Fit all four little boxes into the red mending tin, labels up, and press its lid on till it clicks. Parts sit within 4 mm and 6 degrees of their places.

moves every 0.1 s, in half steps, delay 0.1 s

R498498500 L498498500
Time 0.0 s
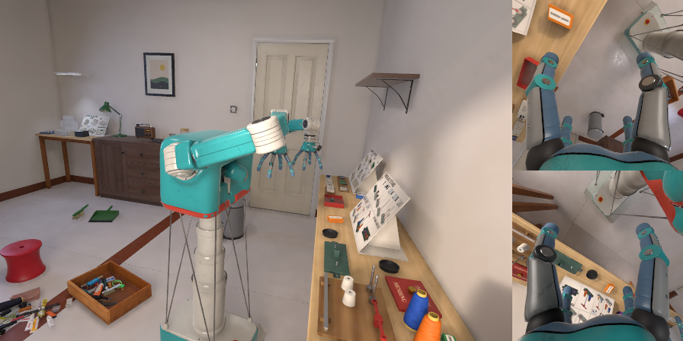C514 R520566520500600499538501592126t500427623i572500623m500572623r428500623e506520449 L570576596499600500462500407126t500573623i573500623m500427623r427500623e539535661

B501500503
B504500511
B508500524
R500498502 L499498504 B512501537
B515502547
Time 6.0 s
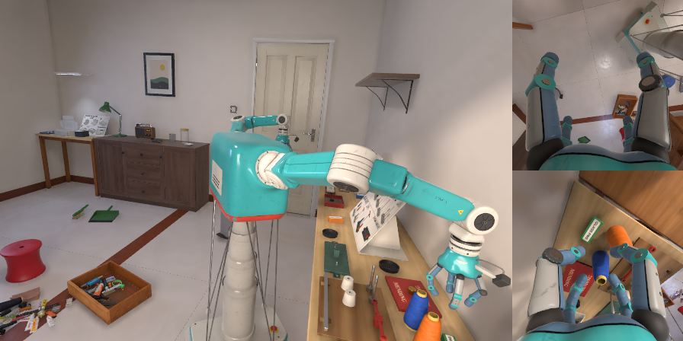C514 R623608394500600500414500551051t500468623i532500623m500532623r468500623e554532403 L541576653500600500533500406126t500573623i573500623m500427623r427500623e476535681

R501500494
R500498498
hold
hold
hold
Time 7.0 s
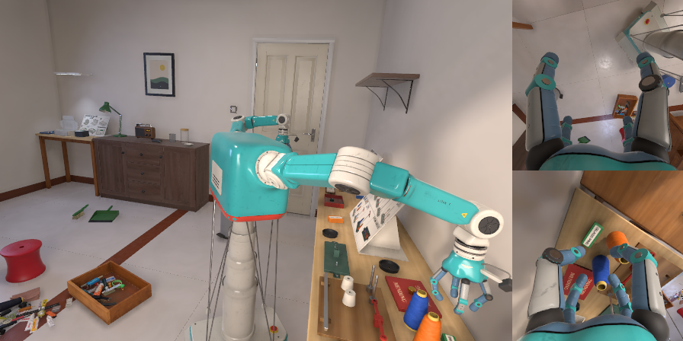C514 R624608392500600499414500550051t500468623i532500623m500532623r468500623e555533403 L541576654500600500533500406126t500573623i573500623m500427623r427500623e476535681

hold
Rt500509500i518500501m500498500r496500500
Ri520500501
Ri520500500r496500500
Ri514500499
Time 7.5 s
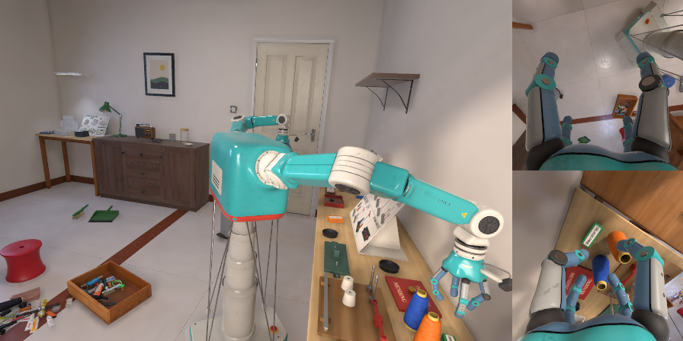C514 R624608392500600499414500550042t500475623i547500624m500531623r465500623e555533403 L541576654500600500533500406126t500573623i573500623m500427623r427500623e476535681

hold
hold
hold
hold
hold
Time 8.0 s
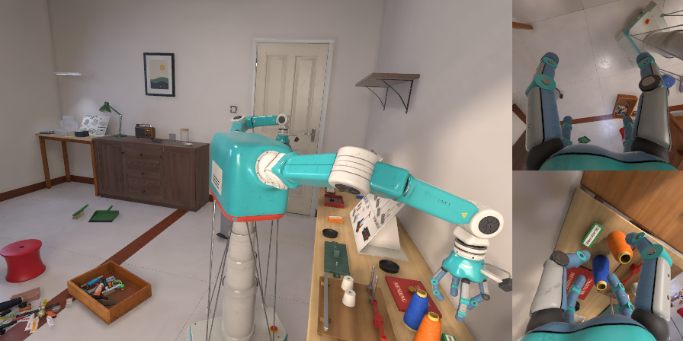C514 R624608392500600499414500550041t500476623i557500624m500530623r464500623e555533403 L541576654500600500533500406126t500573623i573500623m500427623r427500623e476535681

R511508505502498500500
R525520508501498502500
R531538507
R527552506501500502500e540540512
R514562501e534532512
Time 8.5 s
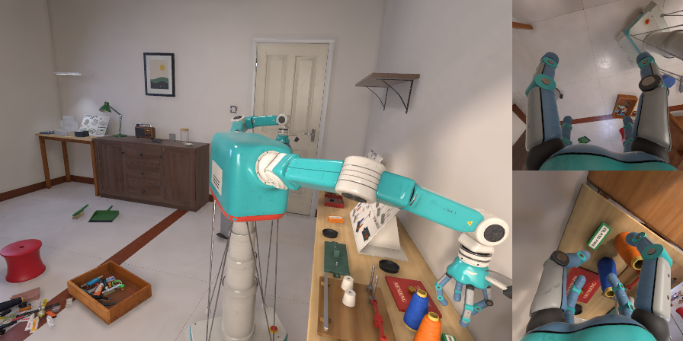C514 R629615394498600500413499550041t500477623i557500623m500530623r464500623e560538404 L541576654500600500533500406126t500573623i573500623m500427623r427500623e476535681

R506562499e523532507
R500550500e510528502
R498536500e508520502
R498516500
hold
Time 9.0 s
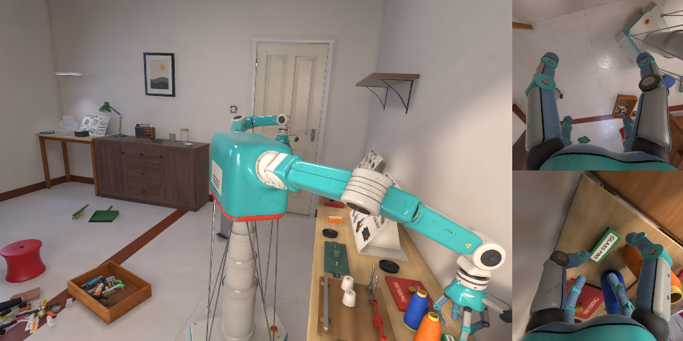C514 R630629394498600501413498550041t500477623i557500623m500530623r464500623e566546406 L541576654500600500534500406126t500573623i573500623m500427623r427500623e475535681

R498498500
hold
hold
R498522500
R498544500
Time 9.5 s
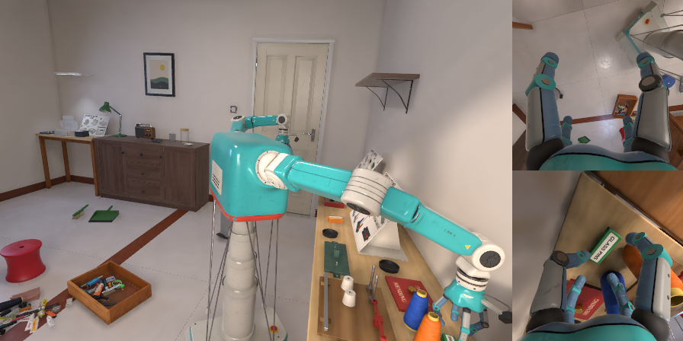C514 R630629394498600501413498550041t500477623i557500623m500530623r464500623e566546406 L541576654500600500533500406126t500573623i573500623m500427623r427500623e476535681

R499548498
R499538498
R498520500
hold
hold
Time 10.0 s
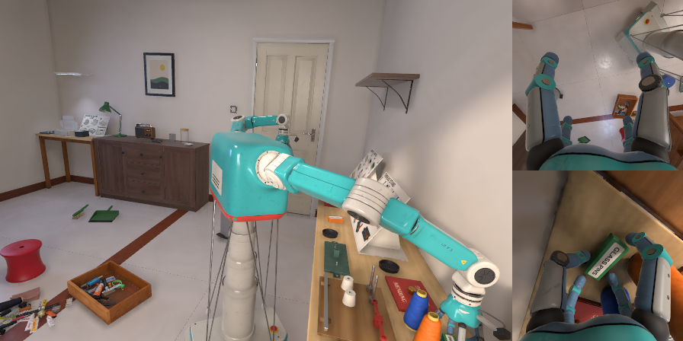C514 R630639394498600501413498550041t500477623i557500623m500530623r464500623e568553407 L541576654500600500533500406126t500573623i573500623m500427623r427500623e476535681

Rt500509500i494500500m500491500r508500500
Rr510500500
Rm500493500
hold
Rt500503499i497500500m500496500
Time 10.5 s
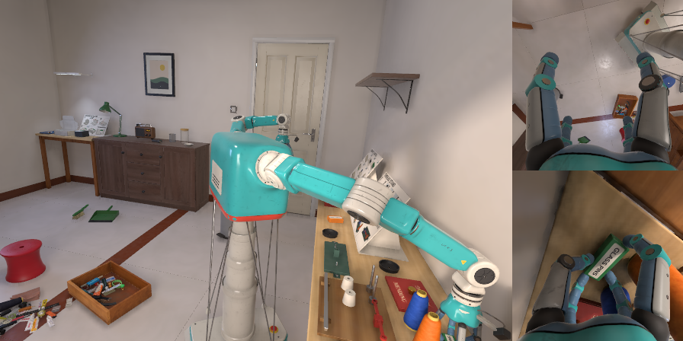C514 R630639394498600501413498550027t500484624i553500623m500524624r472500623e568553407 L541576654500600500534500406126t500573623i573500623m500427623r427500623e475535681

Rt500504498i496500499m500494499r503500500
Ri494500499m500492498r505500499
Rt500505497i493500499m500491497r506500499
Rm500490496r507500498
Rt500506496i492500500m500489495r508500497
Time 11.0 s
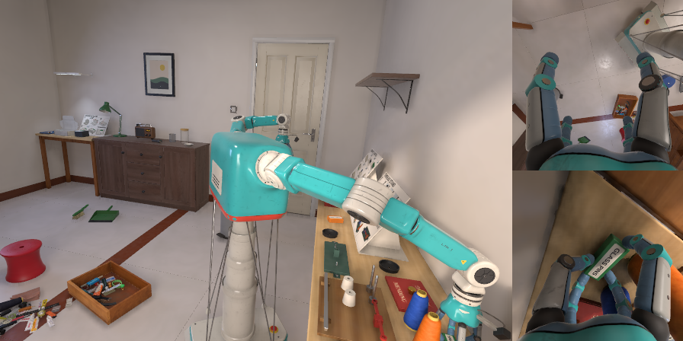C514 R630639394498600501413498550025t500485623i552500622m500523624r473500624e568552407 L541576654500600500534500406126t500573623i573500623m500427623r427500623e475535681

hold
hold
R500480502
R500456502
R500430500
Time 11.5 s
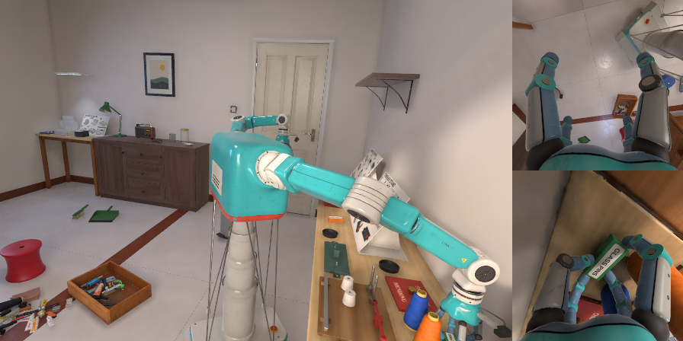C514 R630637394498600501413498550025t500484622i552500622m500522623r473500623e568552407 L541576653500600500534500406126t500573623i573500623m500427623r427500623e475535681

R498412501
R498398501
R497394505500502500500
R492402527500512500500
R484416552502522500500
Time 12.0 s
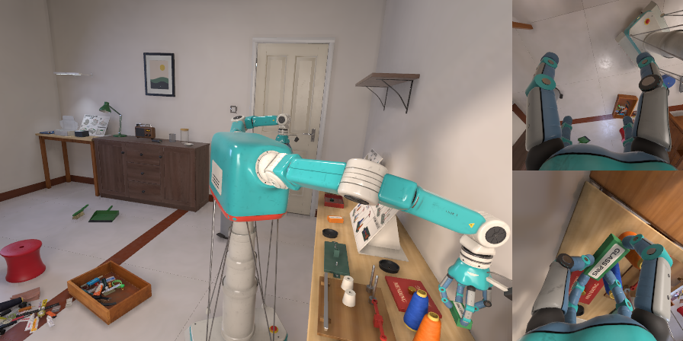C514 R630612395498600500414499551025t500485622i552500622m500522623r473500623e562540405 L541576654500600500534500406126t500573623i573500623m500427623r427500623e476535681

R474448576502526500500
R468476593500526500500
R466492601500526502500
R467494603502528500500
R467496603502528500500
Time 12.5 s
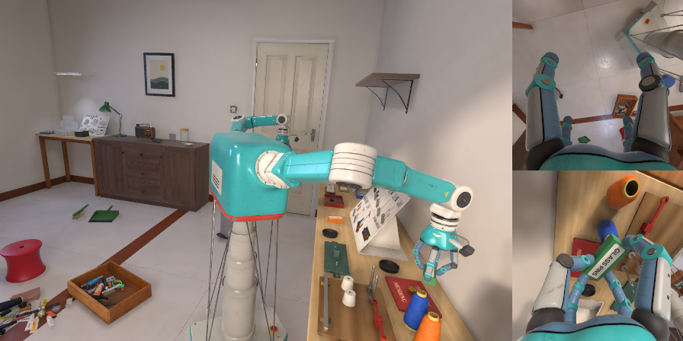C514 R622602418498600500429499570025t500485622i552500622m500522623r473500623e554530403 L541576654500600500534500406126t500573623i573500623m500427623r427500623e476535681

R465494603502526500500
R465496603502526500500
R465496605502526500500
R465496605501528502500
R465494603500528502500e536516513
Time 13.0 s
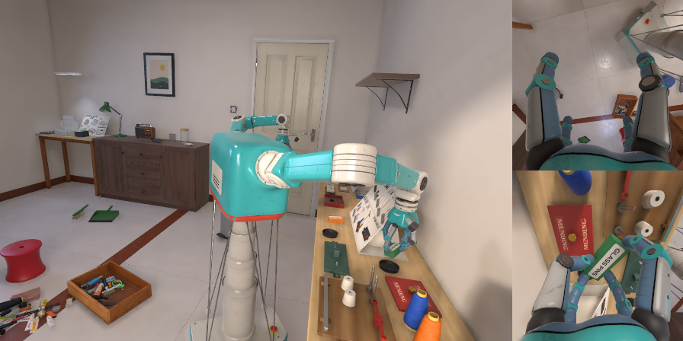C514 R612601446498600500448499585025t500485622i552500622m500522623r473500623e555530404 L541576654500600500534500406126t500573623i573500623m500427623r427500623e476535681

R465494605500526502500
R465494605500526500500
R465496603502528500500
R465496603501528502500
R467494595501526502500
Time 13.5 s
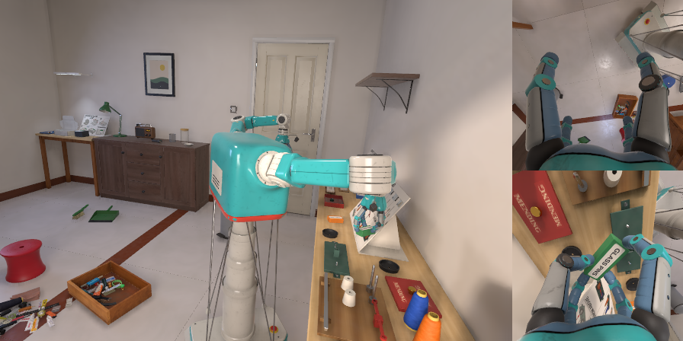C514 R602600474498600500471500596025t500484622i552500622m500522623r473500623e568536409 L541576653500600500534500406126t500573623i573500623m500427623r427500623e476535681

R470494583500522500500
R477496562500516500500
R484498541501510502500e531508532
R491498520501506502500
hold
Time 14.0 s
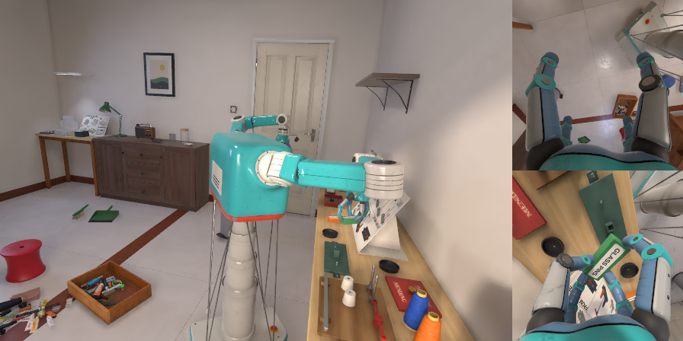C514 R596600491497600500486500599025t500484622i552500622m500522623r473500623e582542420 L541576654500600500534500406126t500573623i573500623m500427623r427500623e475535681

hold
hold
hold
hold
B500500505
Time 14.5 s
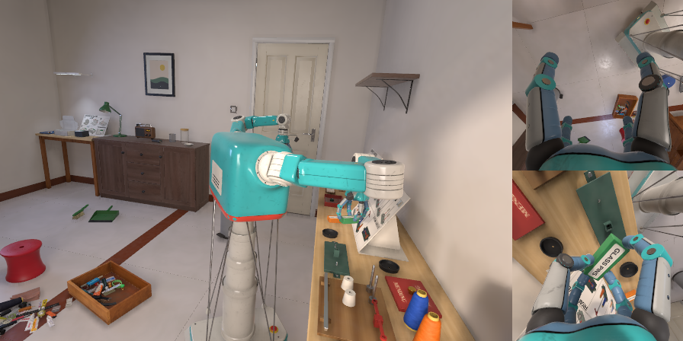C514 R595600492497600500487499599025t500484622i552500622m500522623r473500623e582542421 L541576654500600500534500406126t500573623i573500623m500427623r427500623e475535681

B500500514
B500500526
R498496501 B500501536
L496498501 B500502545
B500503553
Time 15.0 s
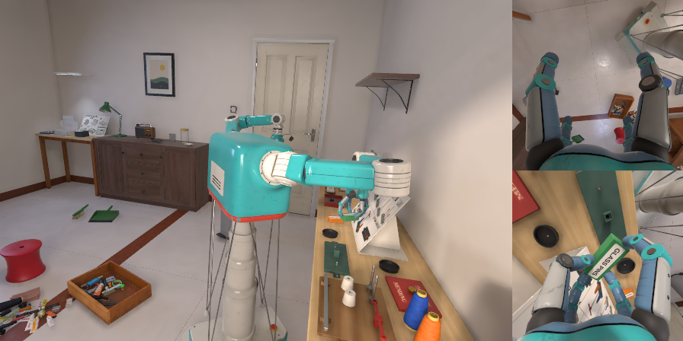C514 R598600500497600500479499598025t500484622i552500622m500522623r473500623e590542426 L531576656500600500541500409126t500573623i573500623m500427623r427500623e466535679

B500504561
R500498500 L498496500 B500506567
R500498502 B500508570
B500509575
L498498500 B500512578
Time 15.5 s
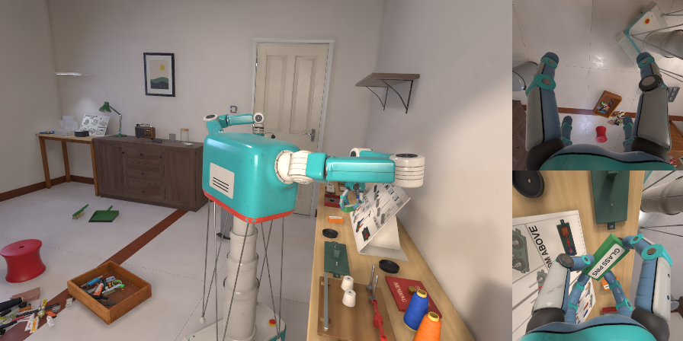C514 R605600522497600500459499591025t500485622i552500622m500522623r473500623e613542450 L506576661500600500559500420126t500573623i573500623m500427623r427500623e435535668

B500514577
B500517576
R500498500500500498500 B500519572
B500522566
B499524561
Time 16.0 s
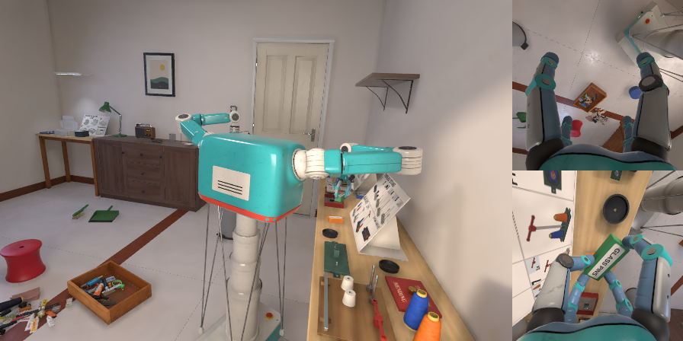C514 R606600559498600499431499573025t500485622i552500622m500522623r473500623e635542489 L467576657500600499582500443126t500573623i573500623m500427623r427500623e400535643

B499526554
B498528550
B498530544
B498532536
B497533526
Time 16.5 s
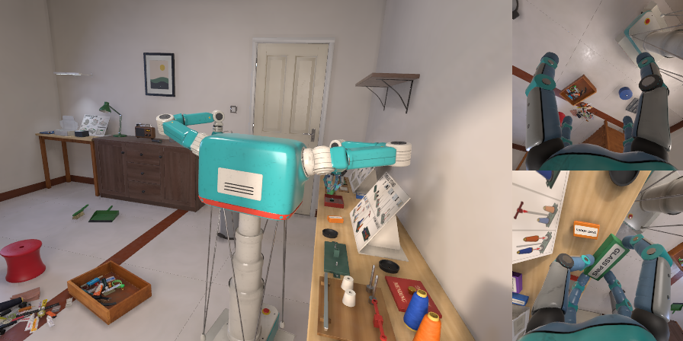C514 R600600582498600499418499557025t500485622i552500622m500522623r473500623e644542522 L444576649500600500592500462126t500573623i573500623m500427623r427500623e381535620

B496535515
R499496496 L500496498 B496535510
B500536507
B511536506
B525536495
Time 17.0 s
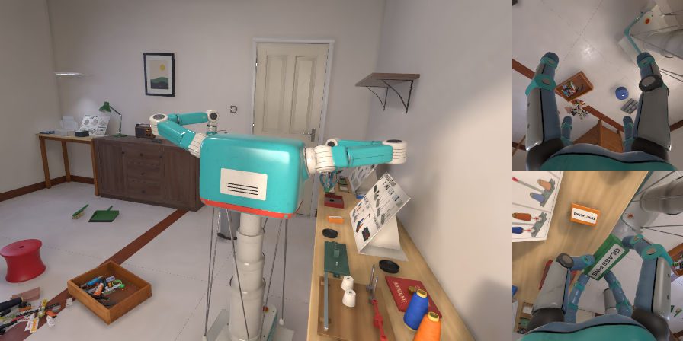C514 R598599590498600499414499550025t500485622i552500622m500522623r473500623e646542535 L437576646500600500595500469126t500573623i573500623m500427623r427500623e376535612

R504502507 L506502510 B536535491
B546534493
B554533494
B558533495
B558532496
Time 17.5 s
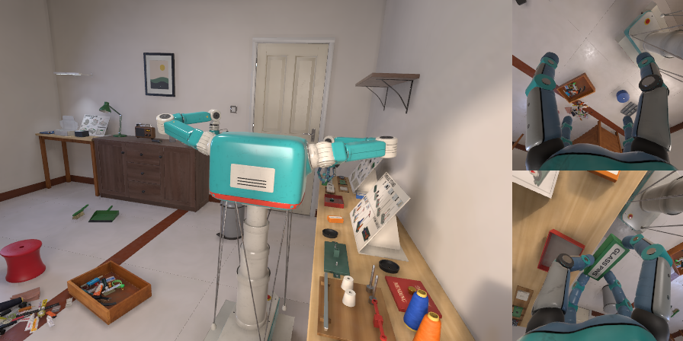C514 R602600617498600498411499546025t500485622i552500622m500522623r473500623e653542565 L439576666500600500596500473126t500573623i573500623m500427623r427500623e378535627

B555532495
B549532492
R499496494500500500500 B540532488
B528532485
B514532481
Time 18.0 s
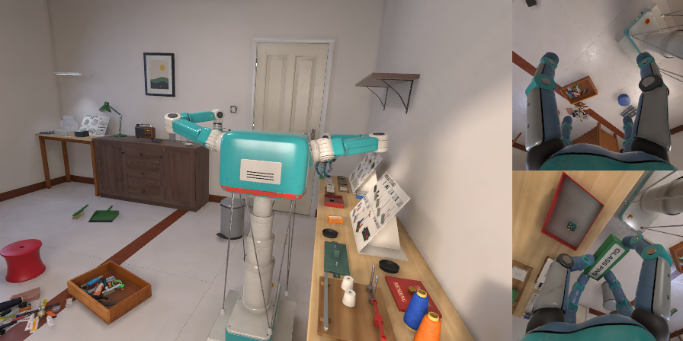C514 R606600651498600498409499541025t500485622i552500622m500522623r473500623e660542600 L440576691500600499598500479126t500573623i573500623m500427623r427500623e382535647

R497494493
L499496494
hold
hold
hold
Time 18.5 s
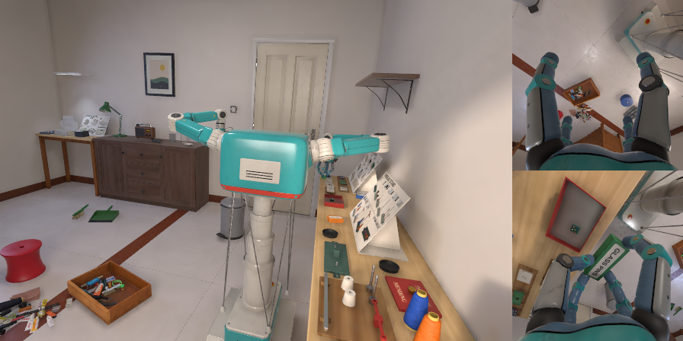C514 R609600649498600498411499545025t500485622i552500622m500522623r473500623e660542598 L444576695500600499597500475126t500573623i573500623m500427623r427500623e385535656

hold
R511508507 B500500500
R521524515502498500500
R533542524502496500500
R545558529502496499500
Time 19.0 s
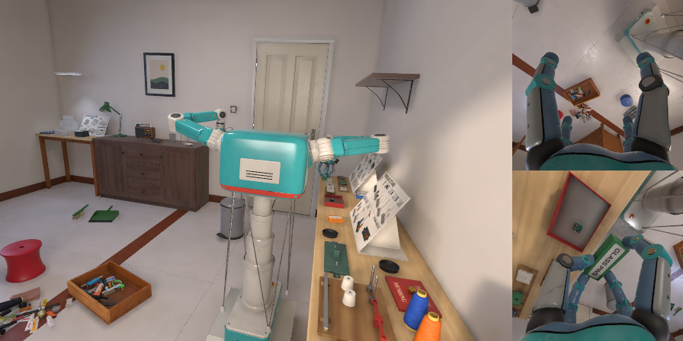C514 R611602651498600498410499544025t500485622i552500622m500522623r473500623e661543598 L444576695500600499597500475126t500573623i573500623m500427623r427500623e385535656

R546568531504496499500
R543574529504494499500
R529576517
R515572508502496499500
R505554503504496499500
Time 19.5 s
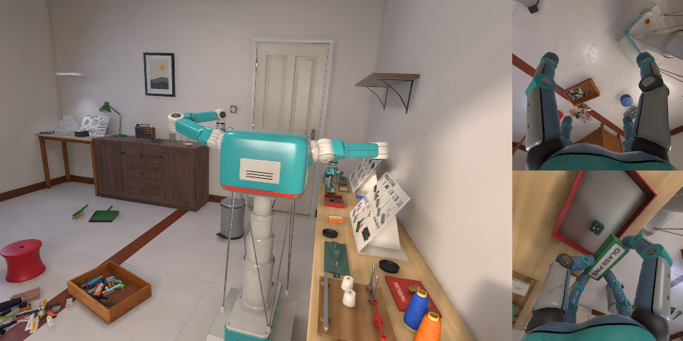C514 R621624659498600500408498540025t500484622i552500622m500522623r473500623e661552599 L444576695500600499597500475126t500573623i573500623m500427623r427500623e385535656

R502534500
R500516498
hold
hold
hold
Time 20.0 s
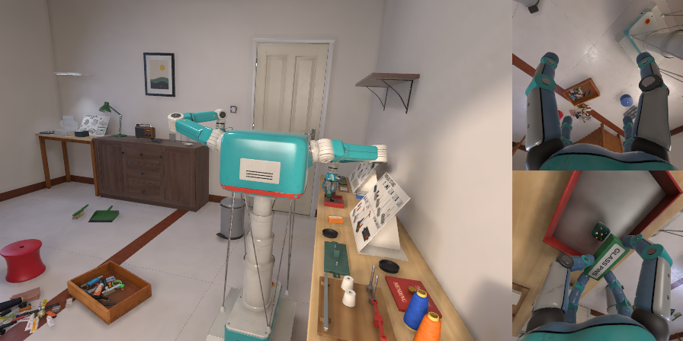C514 R622631659498600502408497539025t500485622i552500622m500522623r473500623e661557599 L444576695500600499597500475126t500573623i573500623m500427623r427500623e385535656

hold
R498500500
R494502499
R494506499498500501500
R496508499
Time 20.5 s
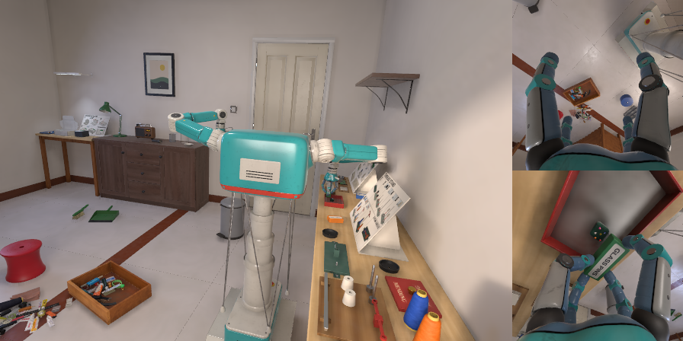C514 R621631659498600502408497539025t500485622i552500622m500522623r473500623e660557600 L444576695500600499597500475126t500573623i573500623m500427623r427500623e385535656

R498508501500500500500
R497504503
R495504505
R495504503
R500504502
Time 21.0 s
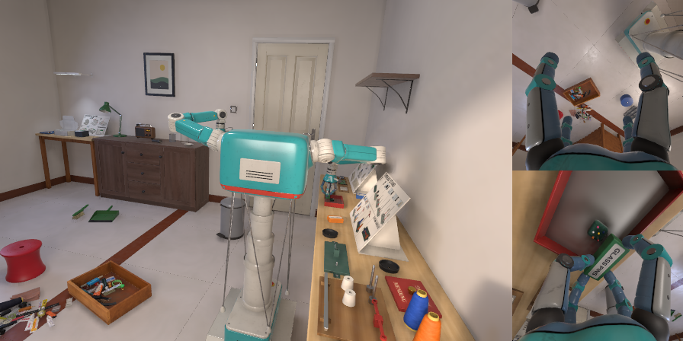C514 R620634660498600501408497539025t500484622i552500622m500522623r473500623e660559601 L444576695500600499597500475126t500573623i573500623m500427623r427500623e385535656

R500504500
hold
hold
hold
R500494498
R500490498501500502500
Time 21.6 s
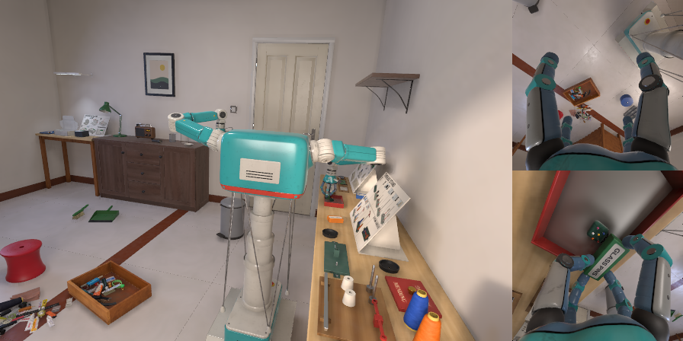C514 R620635660498600502408497539025t500484622i552500622m500522623r473500623e660560602 L444576695500600499597500475126t500573623i573500623m500427623r427500623e385535656

R498490500
hold
R498500501
R498504501
R498504500
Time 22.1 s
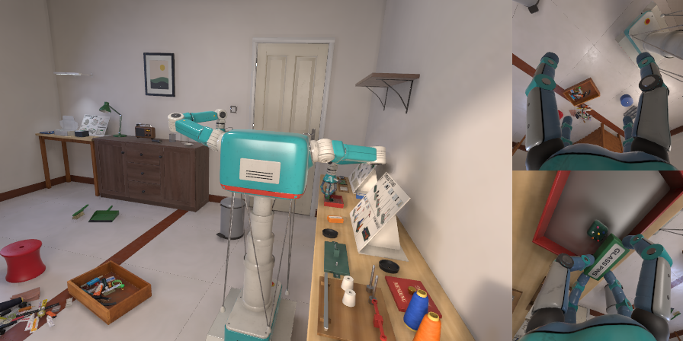C514 R620634661497600502408496539025t500484622i552500622m500522623r473500623e660559601 L444576695500600499597500475126t500573623i573500623m500427623r427500623e385535656

R499502498
hold
hold
R500498500t500498501i503500500m500503500r497500500
Rt500491501i510500500m500511500r488500500
Rt500487500i511500499m500510499
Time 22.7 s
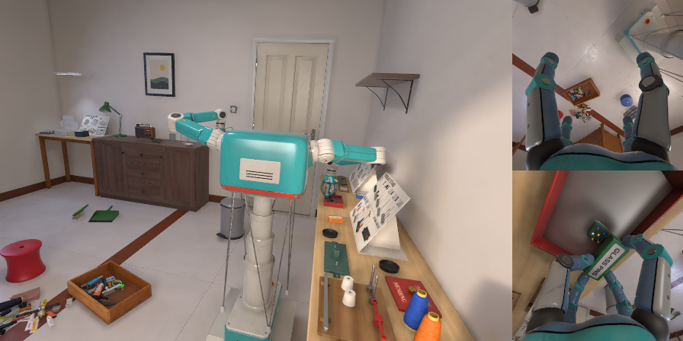C514 R620635661497600502408496539027t500483623i553500622m500524623r472500623e660560601 L444576695500600499597500475126t500573623i573500623m500427623r427500623e385535656

Rt500491499i510500499m500510499r490500499
Rt500499500i502500500m500502500r499500500
Rt500503500i498500501m500499500r502500500
Rm500497501r503500501
Rt500502500
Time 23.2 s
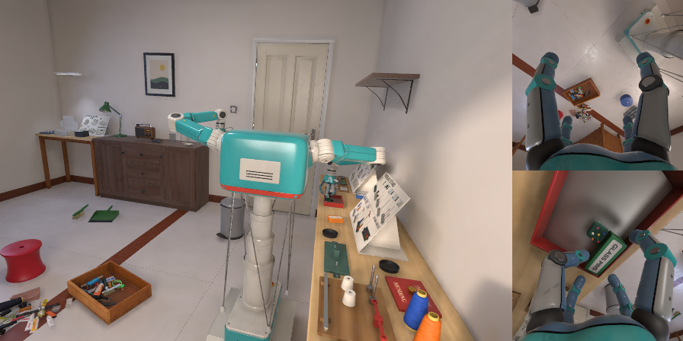C514 R620635661497600502408496539044t500475623i562500622m500532623r463500623e660560601 L444576695500600499597500475126t500573623i573500623m500427623r427500623e385535656

hold
Rr501500500
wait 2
R502478499t500482501i481500501m500511500r494500500
R511458498t500474501i490500501m500520500r486500500
R540450489500496500500t500469500i501500500m500526500r478500500
R569456477498494500500t500473499i515500499m500527499r475500499
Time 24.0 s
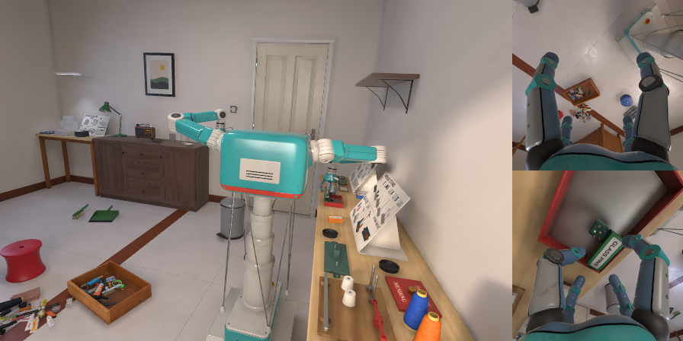C514 R621631661497600502408496539062t500463624i549500624m500538624r460500624e660557600 L444576695500600499597500475126t500573623i573500623m500427623r427500623e385535656

R591468470499492498500r482500499
R600482468499492498500m500510499e507460446
R602492469499492498500
R604494469499490498500t500499500
R602498467498490500500i501500500
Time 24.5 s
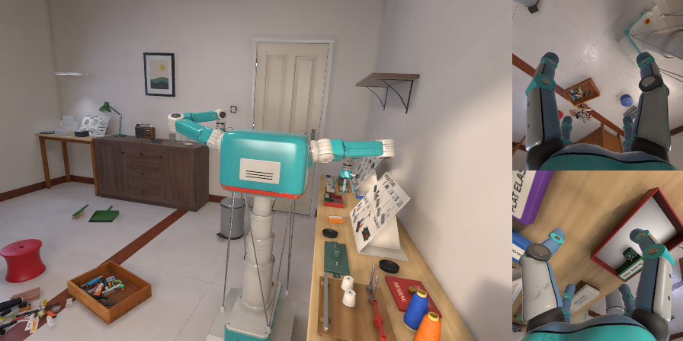C514 R645624654498600501405498532115t500436623i564500623m500564623r436500623e663547587 L444576695500600499597500475126t500573623i573500623m500427623r427500623e385535656

R602502467499492498500
R598506470499492498500
R591510470499492498500
R569514477500494498500
R542514485500496498500
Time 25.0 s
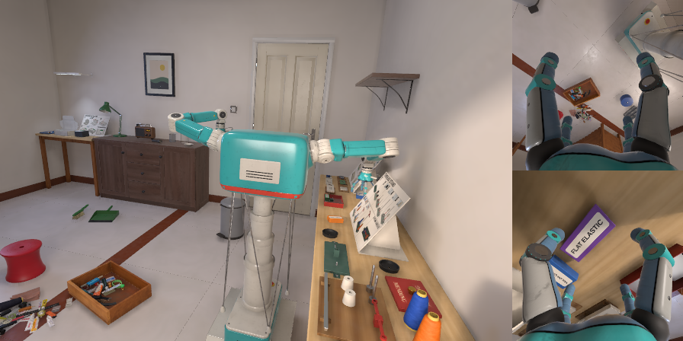C514 R672626647499600499403499524116t500435623i565500623m500564623r436500623e663545580 L444576695500600499597500475126t500573623i573500623m500427623r427500623e385535656

R518508494
hold
hold
R500496498
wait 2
R500498500
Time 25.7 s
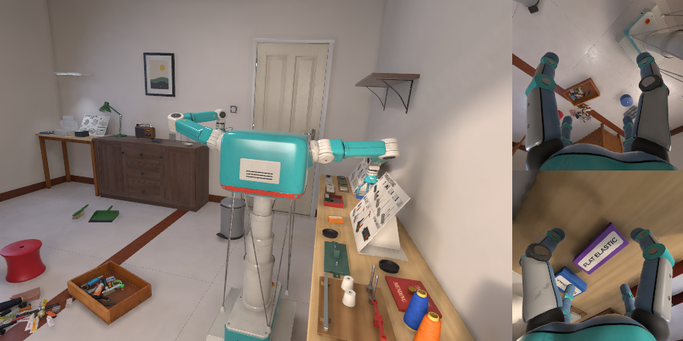C514 R678628645499600499403499523116t500435623i565500623m500564623r436500623e663546580 L444576695500600499597500475126t500573623i573500623m500427623r427500623e385535656

hold
R498502500
R498522500
R496542499
R498546500
R499540498
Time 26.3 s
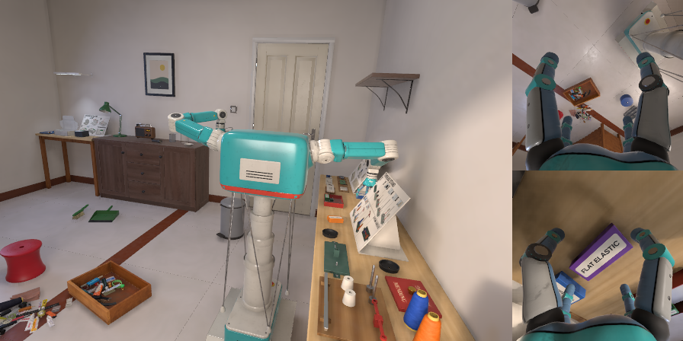C514 R677635645499600499403499523116t500435623i565500623m500564623r436500623e663549581 L444576695500600499597500475126t500573623i573500623m500427623r427500623e385535656

R499522498
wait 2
R500496500
Rt500507500i493500500m500492500r509500500
Rt500524502m500480502
Rt500532502m500480502r508500500
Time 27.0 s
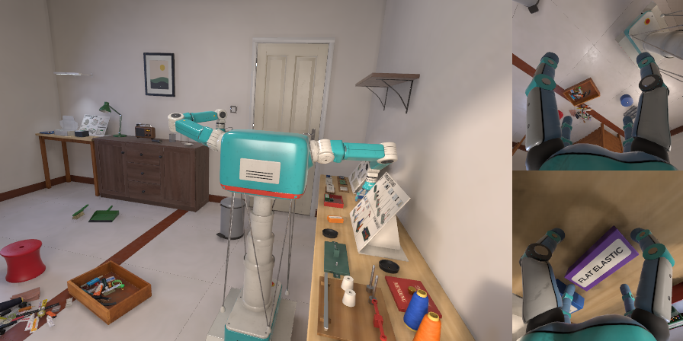C514 R677639645499600499403499523113t500437623i563500623m500563623r437500623e663552582 L444576695500600499597500475126t500573623i573500623m500427623r427500623e385535656

Rt500530499m500480500r504500500
Rt500519497i498500500m500481498r504500500
Rt500508498i497500501m500484499r506500501
Rt500504499i496500501m500489499r508500501
Rt500506497i494500501r509500500
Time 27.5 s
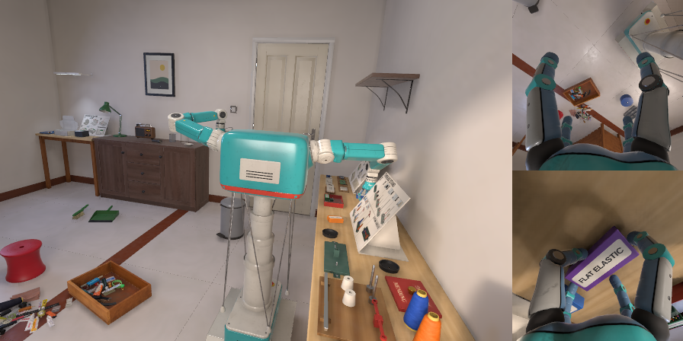C514 R677639645499600499403499523048t500472623i559500623m500534624r444500623e663552582 L444576695500600499597500475126t500573623i573500623m500427623r427500623e385535656

Rt500509496i493500501r509500500
Rt500510496i492500501m500495499
hold
hold
R500480500
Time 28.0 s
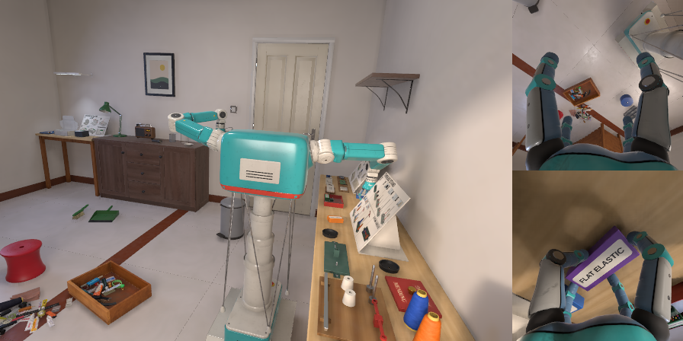C514 R677639645499600499403499523044t500474622i559500623m500530624r445500623e663552582 L444576695500600499597500475126t500573623i573500623m500427623r427500623e385535656

R498460501
R482442500
R457436498
R432450494
R412474491500502502500e497472487
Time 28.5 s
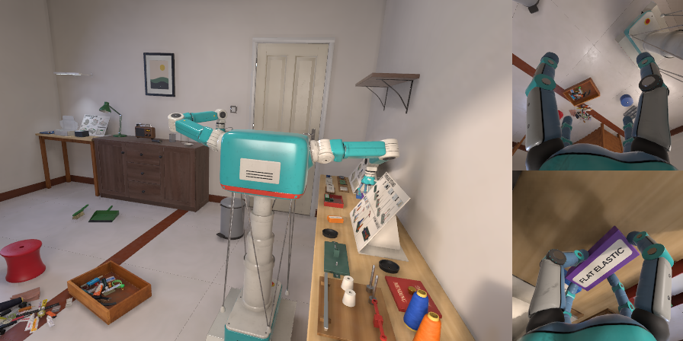C514 R673628645500600499403500523044t500474622i559500623m500531624r445500623e663546579 L444576695500600499597500475126t500573623i573500623m500427623r427500623e385535656

R403488492
R403496492500502502500
R401502491
R403504492500502502500
R409508493
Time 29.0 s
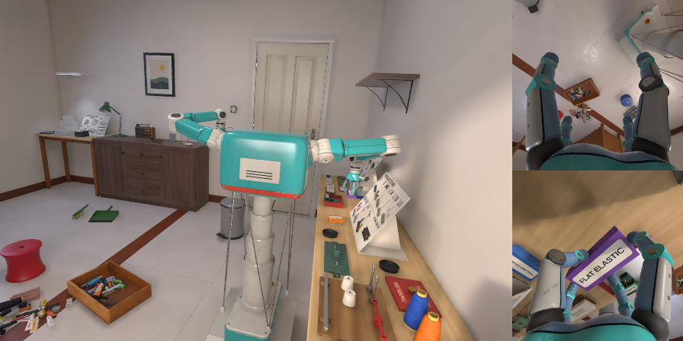C514 R648625642499600499403499524044t500474622i559500623m500531624r445500623e663542578 L444576695500600499597500475126t500573623i573500623m500427623r427500623e385535656

R421514494
R448518496500502500500
R474520496
R490512498
hold
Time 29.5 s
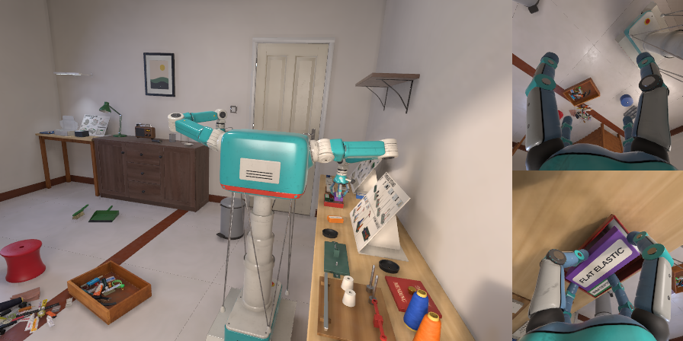C514 R630629641499600499403500526044t500474622i559500623m500531624r445500623e663547582 L444576695500600499597500475126t500573623i573500623m500427623r427500623e385535656

hold
R500498498
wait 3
R502498499501498502500
R507498497
R505502497
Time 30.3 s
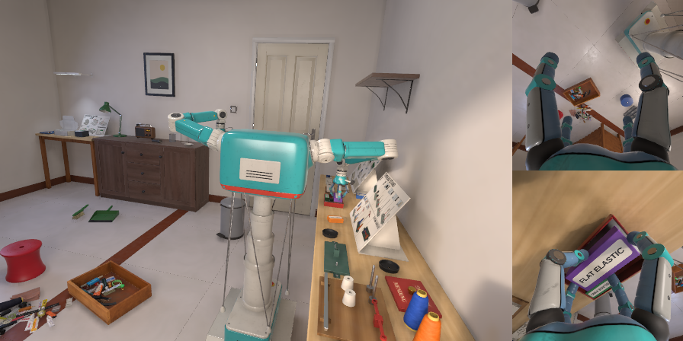C514 R630630640498600499403499525044t500474622i559500623m500531624r445500623e663548582 L444576695500600499597500475126t500573623i573500623m500427623r427500623e385535655

R502506499
R500510500
R500510500
R501506496
R504504493
